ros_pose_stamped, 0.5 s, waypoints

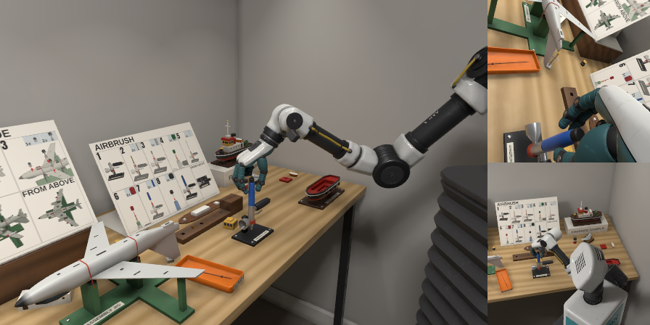R 571 -312 157, 0 -1 -100, 97 22 -1, 23, tips 15 27 124, 24 66 125, 6 66 125, -10 40 66, -21 39 60. Base. Camera 641 625 538, -5 -95 -31, -100 5 0
pose: {position: {x: 0.5712, y: -0.3120, z: 0.1570}, orientation: {x: 0.623, y: 0.782, z: -0.006, w: 0.002}}
gripper: {position: 0.0234}
thumb: {thumb_x: 0.0146, thumb_y: 0.0274, thumb_z: 0.1241}
index: {index_x: 0.0240, index_y: 0.0657, index_z: 0.1253}
middle: {middle_x: 0.0062, middle_y: 0.0659, middle_z: 0.1252}
ring: {ring_x: -0.0098, ring_y: 0.0403, ring_z: 0.0659}
little: {little_x: -0.0214, little_y: 0.0391, little_z: 0.0598}
base: {forward: 0.0000, left: 0.0000, turn_left: 0.000}

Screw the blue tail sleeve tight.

pose: {position: {x: 0.5713, y: -0.3121, z: 0.1570}, orientation: {x: 0.163, y: 0.987, z: -0.001, w: -0.002}}
gripper: {position: 0.0233}
thumb: {thumb_x: 0.0146, thumb_y: 0.0267, thumb_z: 0.1242}
index: {index_x: 0.0241, index_y: 0.0653, index_z: 0.1252}
middle: {middle_x: 0.0062, middle_y: 0.0662, middle_z: 0.1252}
ring: {ring_x: -0.0098, ring_y: 0.0397, ring_z: 0.0653}
little: {little_x: -0.0211, little_y: 0.0392, little_z: 0.0593}
